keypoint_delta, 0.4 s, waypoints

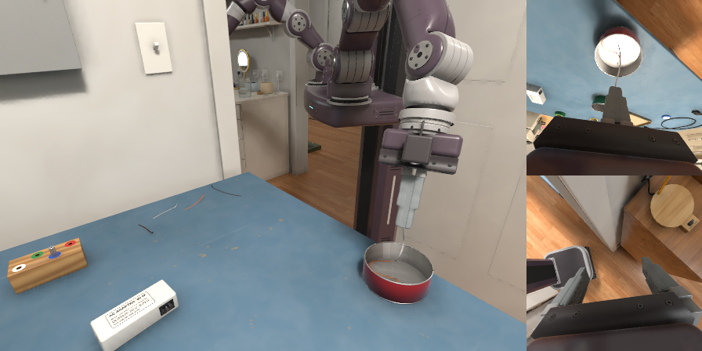R -214 208 1145, -3 91 -42, -100 -2 3, 94. L 191 240 360, -22 91 -34, 85 1 -53, 0. Base. Camera 1148, -2 41 91, 100 5 0

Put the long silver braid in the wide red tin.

R500500500 L500566501504500496496500501
